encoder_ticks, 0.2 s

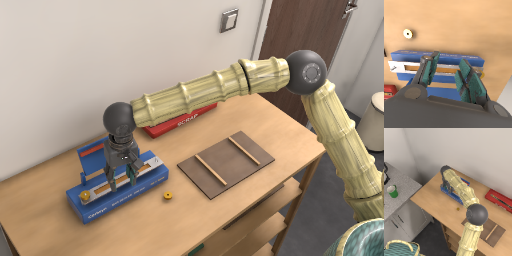R joints 137 5 49 82 -36 -73 79, 765 103 137, 2 1 -100, 49 87 1, 46. Torso joints 461. Base. Camera 249 663 1054, 35 -64 -68, -83 -55 9
3609,2109,2609,2976,1635,1220,2949,46,461,0,0,2048

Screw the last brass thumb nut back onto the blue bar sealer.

3591,2168,2664,3028,1568,1200,2700,46,462,0,0,2048
